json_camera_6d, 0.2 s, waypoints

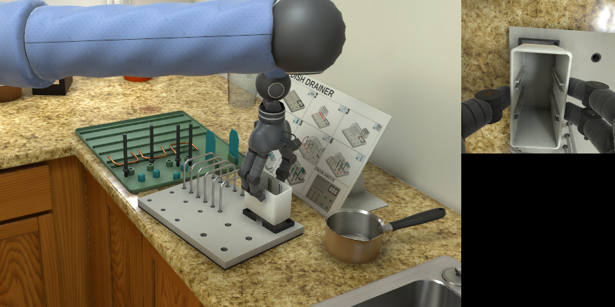R 90 75 1525, -1 86 50, -76 32 -56, 51, tips 0 -38 176, 15 36 178, -15 36 178. Base. Camera 839, 4 -90 -43
{"arm": {"position": [0.090, 0.075, 1.525], "rotation": [0.648, 0.391, -0.654, -0.762, 0.319, -0.564], "gripper": 0.051, "thumb": [0.000, -0.038, 0.176], "index": [0.015, 0.036, 0.178], "middle": [-0.015, 0.036, 0.178]}, "base": [0.000, 0.000, 0.000]}

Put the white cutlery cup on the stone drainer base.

{"arm": {"position": [0.092, 0.076, 1.526], "rotation": [0.642, 0.395, -0.657, -0.766, 0.315, -0.560], "gripper": 0.037, "thumb": [0.000, -0.027, 0.174], "index": [0.015, 0.028, 0.176], "middle": [-0.015, 0.028, 0.176]}, "base": [0.000, 0.000, 0.001]}
